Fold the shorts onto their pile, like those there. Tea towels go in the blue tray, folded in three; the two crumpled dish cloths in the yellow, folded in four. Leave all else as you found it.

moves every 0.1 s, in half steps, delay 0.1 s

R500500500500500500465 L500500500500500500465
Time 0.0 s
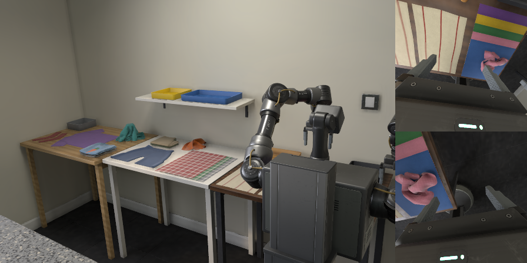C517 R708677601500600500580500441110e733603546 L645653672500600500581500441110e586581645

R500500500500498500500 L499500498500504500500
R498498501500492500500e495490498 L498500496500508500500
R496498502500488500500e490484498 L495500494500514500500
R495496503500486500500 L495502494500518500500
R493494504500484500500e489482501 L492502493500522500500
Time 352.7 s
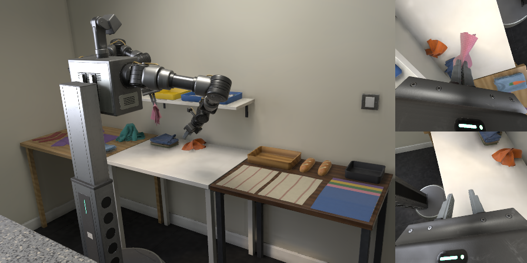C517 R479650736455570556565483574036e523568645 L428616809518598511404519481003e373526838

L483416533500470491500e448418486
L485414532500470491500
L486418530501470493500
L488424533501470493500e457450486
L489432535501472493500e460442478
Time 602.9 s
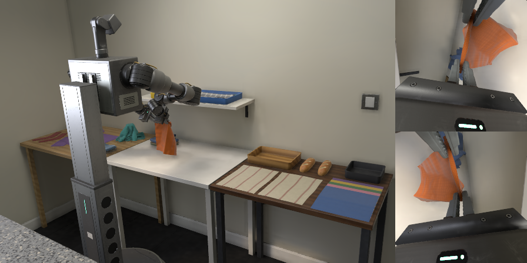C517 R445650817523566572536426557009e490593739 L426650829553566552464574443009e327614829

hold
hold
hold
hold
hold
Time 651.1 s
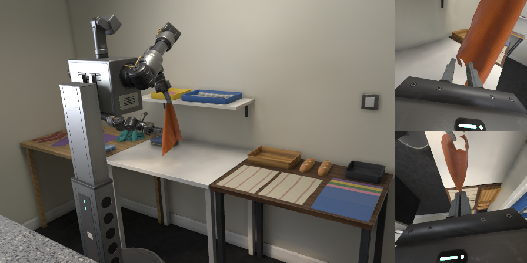C517 R455610778534593484544500590002e464509751 L443658792597526496496501400026e321622820

L522506500
L520506499
L517504498
L511502499
hold
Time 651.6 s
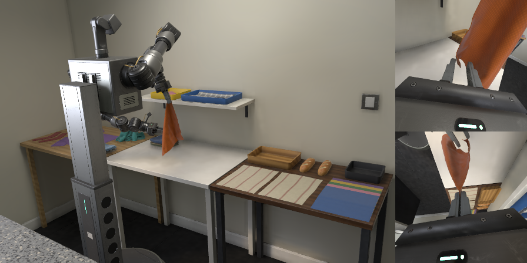C517 R455610778534593484544500590002e464509752 L449659792597526496496500400026e327623820

hold
L500500500
hold
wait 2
L501500502
L502500504500500500473
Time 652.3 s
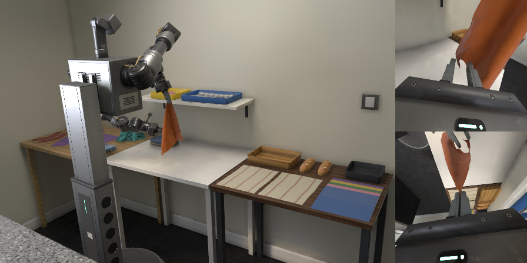C517 R455610778534593484544500590002e464509752 L449659792597526496496501400026e327623820

hold
hold
hold
hold
hold
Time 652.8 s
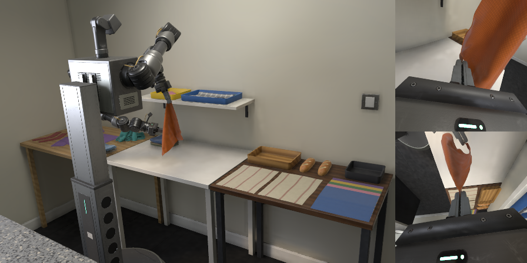C517 R455610778534593484544500590002e464509752 L450659792597526496496501400001e328623820

hold
hold
hold
hold
hold
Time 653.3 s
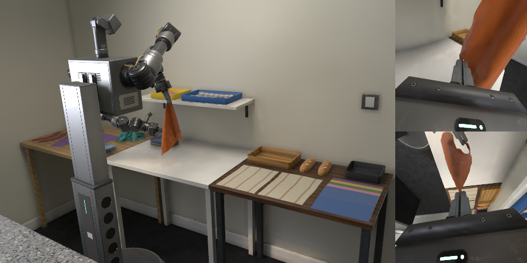C517 R455610778534593484544500590002e464509752 L450659792597526496496501400001e328623820

hold
hold
hold
R502502495501502502500 L496498500502504504500
R503506487502504504500 L488498499505506509500
R505510479504506504500 L482496500507508514500
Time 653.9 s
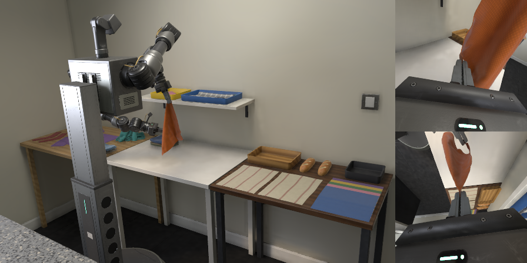C517 R455610778534593484544500590002e464509751 L449659792596526496495501400001e328623821

R505514475505506506500 L479496499510510520500
R507514470505506506500 L478494500511514521500
R506516468506506508500 L473494500512514523500
R506516468508508507500 L472492498513516525500
R506518468508508507500e535504480 L470492499513516525500
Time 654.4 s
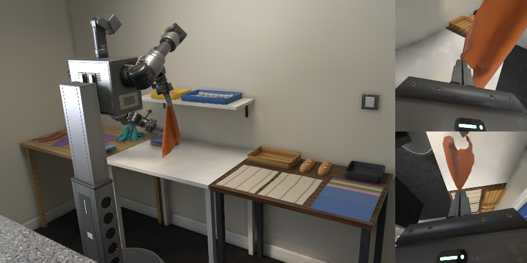C517 R457613772528595486548498587002e473510748 L444658793590541490486507401001e326614828

R504518469507508505500 L473490500513516525500
R505518470505508506500 L474492497512514523500
R504518473505508506500 L477490498512514523500
R505518475505506506500 L479490497511512521500e529448530
R503518476507506505500 L479488497511512521500
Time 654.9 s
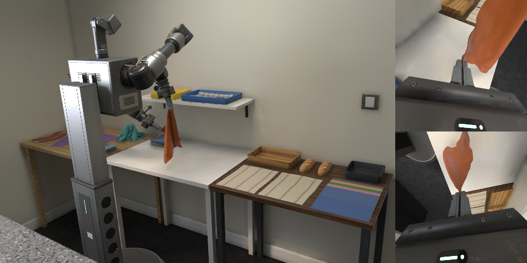C517 R458618765523597490554496584002e482512744 L437656792579560485472513405001e329603837

R503520476507506505500 L478490496511514521500
R503522474505508506500 L479488497511514521500
R503522474505508506500 L479486497511512521500
R502520477505506506500 L479486495511512521500
R502522477507506505500 L481486494511512521500
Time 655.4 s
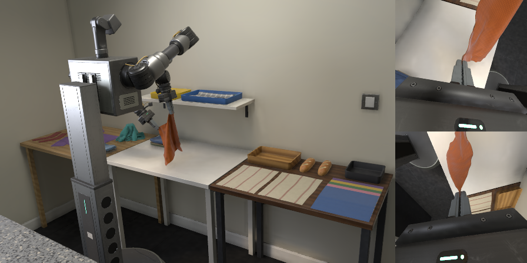C517 R459623759517598494559494580002e489516741 L432653792565574484460516410001e337590843

R503522479507506505500 L481486494511512521500
R501524479507506505500 L482486491511514521500
R498524479505508506500 L482484491512514523500
R498526479505508506500 L481482489512514523500
R500528478508508507500 L481480489514514524500
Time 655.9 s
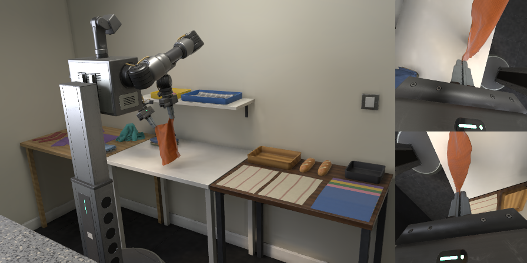C517 R459628754512599499564493577002e495521738 L427649790549586485447516416001e351578846

R500532478508508507500 L480480488514514524500
R498532479508508507500 L480478488514516527500e581432484
R496532479508508507500 L480478488514516527500
R496530479507506505500 L482478491512514523500
R498526483505506506500 L484482490511512521500
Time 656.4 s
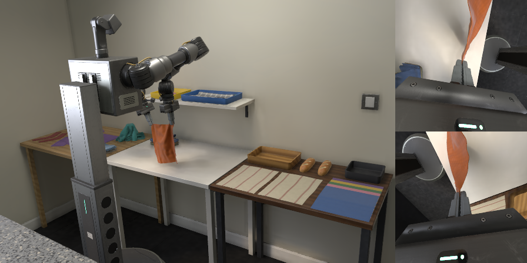C517 R459636748507600505569492572002e501530736 L423644788529595491435513425001e369563843

R498520487504506504500 L487486491508510516500e547456478
R498514492504504503500 L490488494506506512500e537458481
R499508494 L494492496504504507500
R499502498
hold
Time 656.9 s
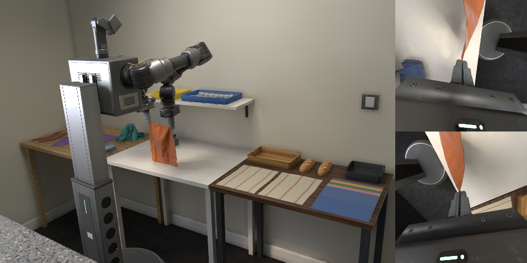C517 R458641745504600508572492569002e505536734 L420641786516599496428509431001e380553839

R498500501
hold
hold
hold
hold
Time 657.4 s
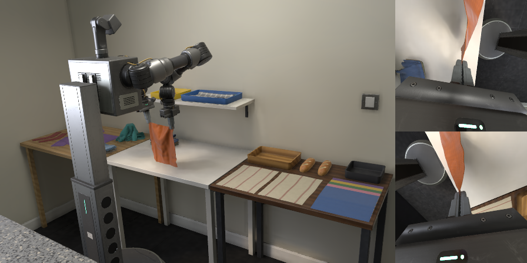C517 R458641745504600508572492569002e505536734 L419641786516599496428509431001e380553838

hold
hold
hold
hold
hold
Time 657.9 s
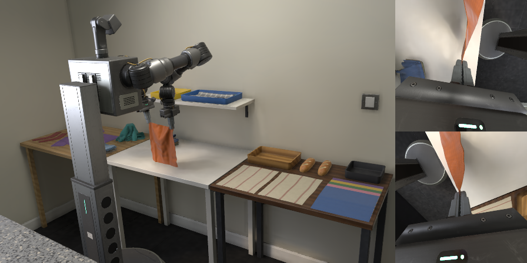C517 R458641745504600508572492569002e505536734 L420641786516599496428509431001e380553838

hold
hold
hold
hold
hold
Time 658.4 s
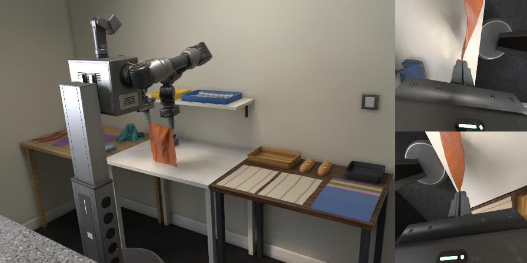C517 R458641745504600508572492569002e505536734 L420641786516599496428509431001e380553838

R503510501 L501510502
R504520503501502502500 L502520504
R506530504e511528495 L505530506498500501500
R508532507499500503500e507524496 L506532508
R511532508e510526493 L507532510499500503500
R512530510 L507530510499500503500
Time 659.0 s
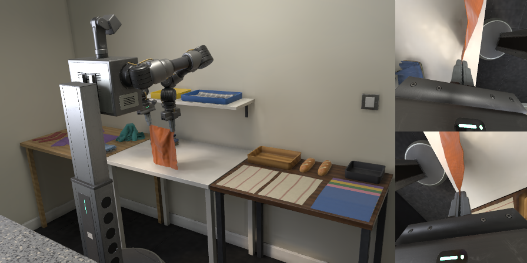C517 R459646746503600508572492569002e506541733 L420646787516599495428508431001e379558839

R514522511498502501500 L512522510
R515514512 L516514514498500501500
R520510517499500503500 L518510518496500502500
R522510520499500503500 L520510521
R525508523497500504500 L522510522499500503500
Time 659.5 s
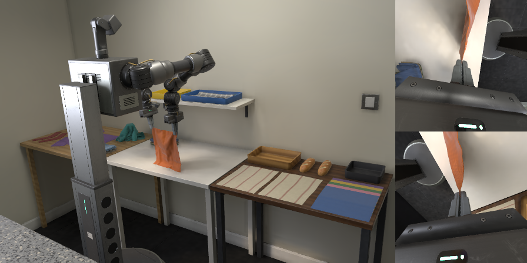C517 R463651749502600507572494569002e509545730 L424651790514599494428505431001e378562839

R523510524 L525510523499500503500
R525510523 L526508525
R525512523 L525510523
R522514522 L523514524
R522518522 L522518522
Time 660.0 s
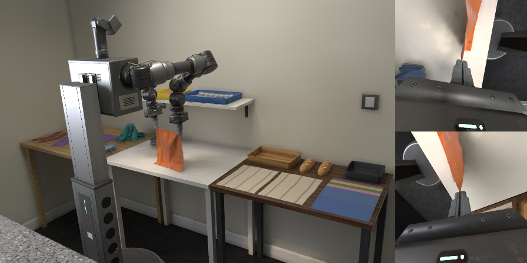C517 R469654755500600505572496569002e512547727 L430654796512599493428504431001e379563839

R522522522e510532488 L522522522
R524526521e510536488 L523526520
R523528520 L523528520
R523530520 L522530520500500500500
R519530520 L520532521
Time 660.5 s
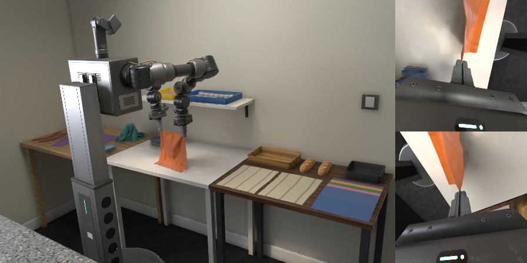C517 R475659760500600505572497569002e513553725 L435659801512599492428504431001e380566837

R519530520 L519530520
R520532521 L521530519
R522534520504500498500 L521534519503500496500
R521538519504500496500 L522538520504500496500
R522538520505500493500 L522540522507500492500
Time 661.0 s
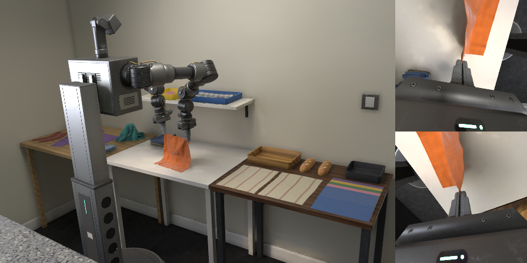C517 R480667765500600506572496569002e512560726 L440667806512599493428504431001e382572835

R520538521507500492500 L522538520507500492500e504522491
R519534520507502492500e498542492 L518534518507500492500e507516492
R516528514508502494500 L514528515505500493500
R512522510506500495500 L512522510504500496500
R507512505 L507512505
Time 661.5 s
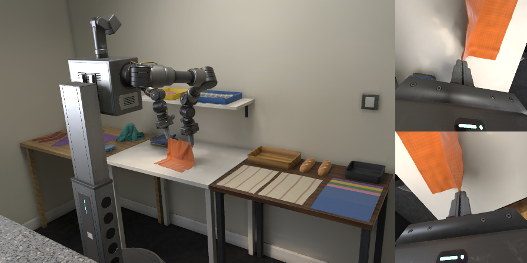C517 R485676770506599511572488568002e511568726 L445676811518598498428512431001e384577833

hold
L498500501502500499500
hold
hold
hold
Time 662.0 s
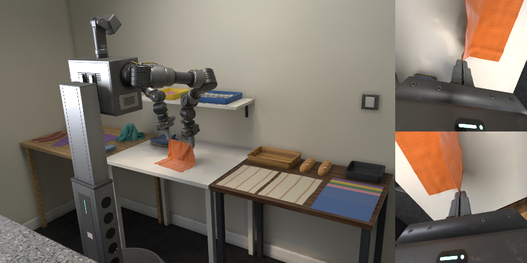C517 R486678771507599512572486568002e511570726 L446678812519598500429514431001e384578832

hold
hold
hold
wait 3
R496502496503500496500 L495502494503500496500
R490506489507500492500 L489506488507500492500
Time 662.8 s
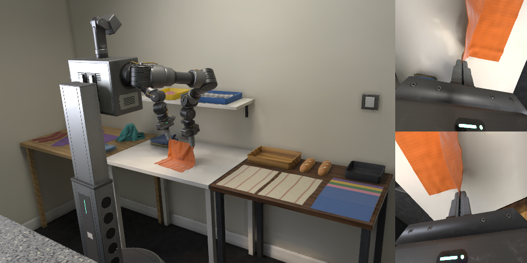C517 R486678771507599512572486568002e511570726 L446678812519598500429514431001e384578832

R485508483512498487500 L483510480512498487500
R483508480515496486500 L478510475515498486500
R482510478515496486500e502530486 L478510473514498484500
R484514477515498486500e502540481 L478510475514498484500
R485514479513498487500e498542483 L481512476512498487500
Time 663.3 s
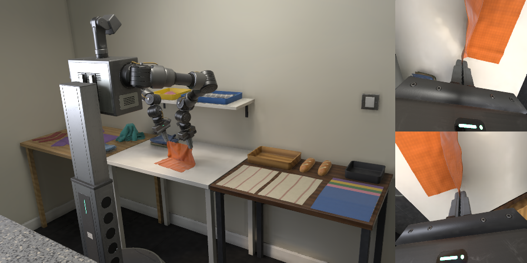C517 R482680767516596522568473568002e511573724 L442680807529595509431527433001e380581834

R484516481512498487500 L482516478511498490500
R484516481510498488500 L483516480511498490500
R484516481509500491500 L481516480511498490500
R484516481509500491500e494538488 L481518480509498491500
R485518483509498491500e495546478 L481518480509498491500
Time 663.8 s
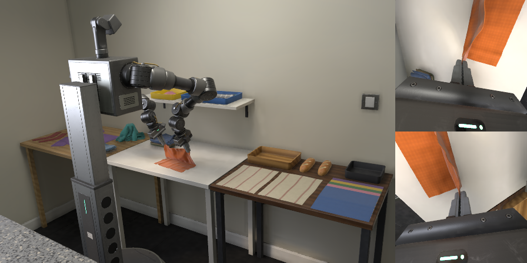C517 R479684762525592531564460566002e510582722 L438683802538591518436540434001e377587833

R485520483509498491500e494546479 L482520482509500491500
R486520480509498491500 L484520481509500491500
R485520483508500494500 L484522481508500494500
R485522483508498494500 L482522482508498494500e501522488
R485522483507498492500 L482522482507498492500e503520487
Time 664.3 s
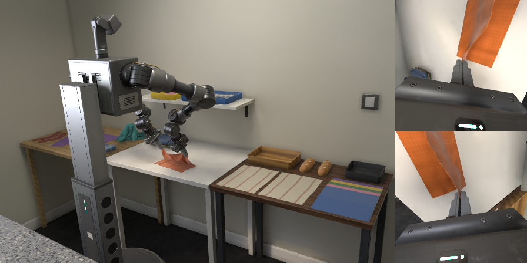C517 R475688758531587538561451563002e508592718 L433688797544586525439549437001e375594831

R484524481509498491500 L482524482509498491500e506518486
R482526482510498493500 L483526480509500491500e507520483
R485528483510498493500 L483528480507500492500e506524481
R485528483508500494500 L483530480507498492500e503528480
R487528484505500493500 L483528484508498494500
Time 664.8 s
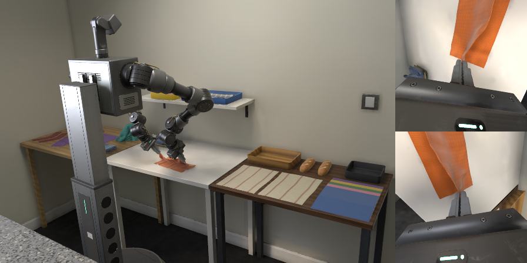C517 R471695753536582544556443560002e504596721 L429695793549581531444557440001e376599827

R488528486504500496500 L484528486
R489526488503498496500 L489524488503500496500
R491524491e481516507 L492524488
R492524493e495520489 L492522493502500499500
R495520494e503520479 L495520494
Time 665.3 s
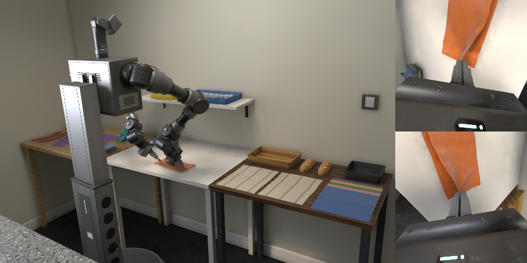C517 R468701750539579547553439558002e498600726 L426701789552578535447561442001e379603822

R497516495e505518475 L496516496
Re504510485
hold
hold
R498500501
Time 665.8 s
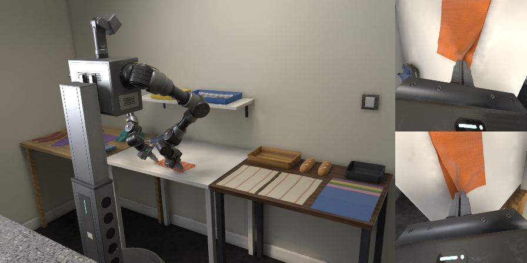C517 R468705749539579547553439558002e499604721 L425704788551578535446561442001e380605820

L500500500
hold
hold
R499500498502500499500e506508481
Re511516465 L497502499
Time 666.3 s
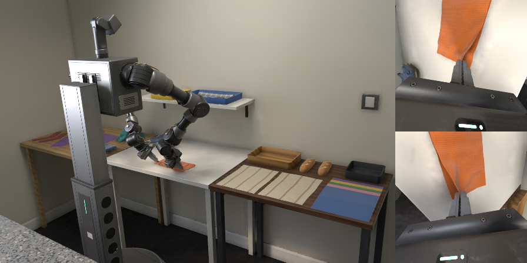C517 R467705749539579547554439558002e499604721 L425705788551578535446561442001e380605820

R503500496e511518461 L497502499500498500500
R504498498503498501510e506514472 L498500496500498500510
R504498498502500499507 L499498498502498499507
R502500499502500499500
R498500501
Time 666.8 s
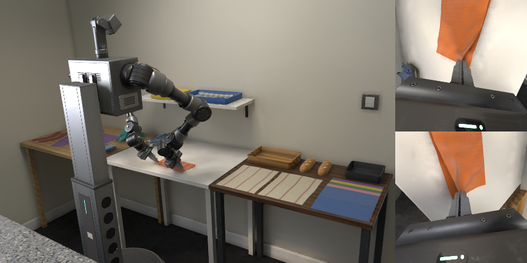C517 R468705749539579548553438558007e501608713 L425705788551578536447562442005e380606820

R498500501500500500506 L497500499500500500507
R499498498500500500500
R499498498500500500512e501500497 L499498498500500500513
R499496498e501502497 L499496498
R498496496500500500510e502504490 L497494499500500500510
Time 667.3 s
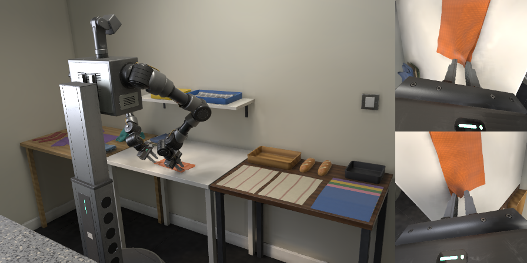C517 R468704749539578548553438558020e501607713 L424705788551578536447562442020e380606820

R496490496e502508486 L495490498
R495484494e503512479 L494484496
R491476491e499522471 L492476493
R490470489e491530469 L489470492
R491468491e483534475 L490468494
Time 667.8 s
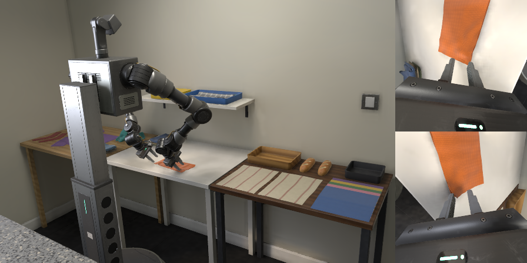C517 R466701748539579548553438558030e501610708 L423701787551578536447562442030e379605821

R495472494502500499504e481532485 L492472493499500498503
R500478500500498500500e493518481 L494476492497498499500
R502480508498494501508e511504468 L497480490496496502507
R506482517496490502500e529498429 L501482488495490503500
R505482524496486504503 L505482488493488504504
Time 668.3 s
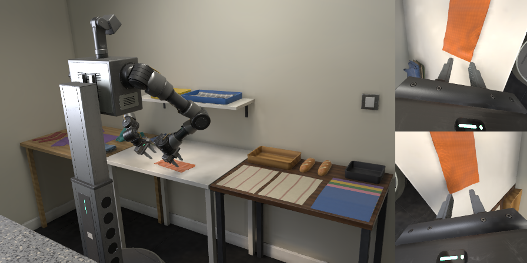C517 R465695746538579548553439559038e500616701 L421695785551578536448561440037e375605824

R506484526494484505500 L505482488490486503500
R507482528492482506500 L506484490490484503500
R508484529490480507504 L508486489490482503504
R512486528490480507500e472532418 L508488489488482504500
R514488527490478507500e463536449 L510486488488482504500
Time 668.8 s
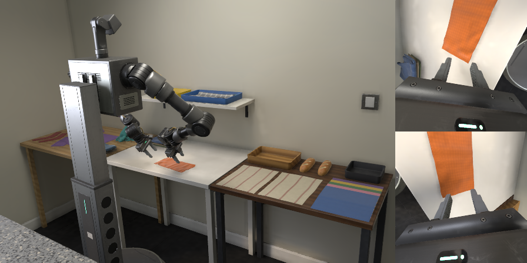C517 R467691753528584547546445570045e503618676 L423691782544583535454554430045e355619820

R515488530488476508504e466532486 L512486487487478505503
R515488535485472510500e479520529 L515484486485474505500
R515488539483468511504e497504560 L514486484482470505504
R515490539481466512500 L514488484482468505500
R510492538481466512503 L517488485483468506504
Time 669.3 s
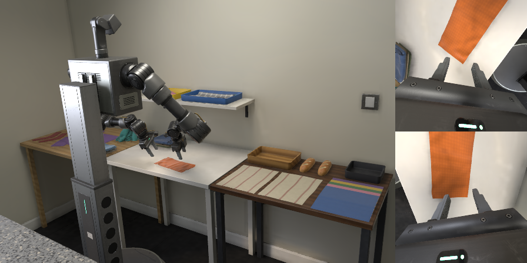C517 R470688761512590542533456584053e497624675 L425688779533589532467542416052e341639797

R509492536481468512500 L516490483483468506500
R505492531481468512504 L516492483483470506504
R502494526483470511500 L514494484483472506500
R497496524486470507500e514466563 L515498486487472505500
R495500521487470502500e515460560 L515500486489470501500
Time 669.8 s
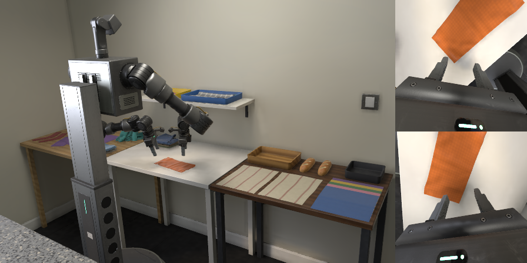C517 R472686769493595529512472595060e500618693 L429686775520595524488527404060e344646774

R495502521490470498500e515458560 L517502489492470497500
R492506520490468498500e505466558 L518504491491468496500
R490506521490466498500e498470559 L521506492493466495500
R488506520490464498500e493468562 L522508491491466496500
R488508520489464496500e489470562 L523508493491466496500
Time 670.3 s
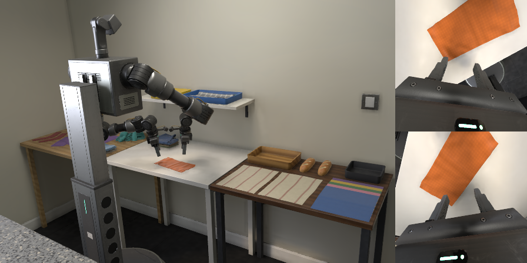C517 R470687774486598517486481597060e502609707 L433687772515597521515519403060e349646771

R486510521489466496500e483472564 L523510493491466496500
R486512521490466498500e479472564 L523510493491466496500
R486512521490466498500e474472565 L523512493490464494500
R486510521492466497500 L522512495491466496500
R486510521492468497500 L522512495493468495500
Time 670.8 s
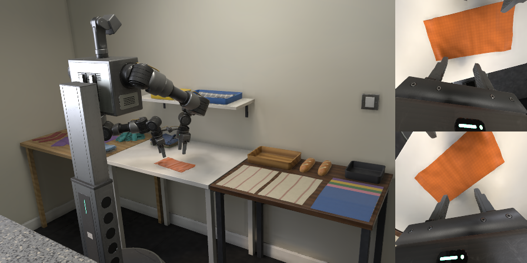C517 R467689779485599504458490590060e498602723 L439689770513598517543510410060e355645769

R487510518492470497500 L522508495493470495500
R486510516492472497500 L521510496494472496500
R488510515492474497500 L518510495492474497500
R489508514495478498500 L516508496494478496500
R492506511495480498500 L513506498495482498500
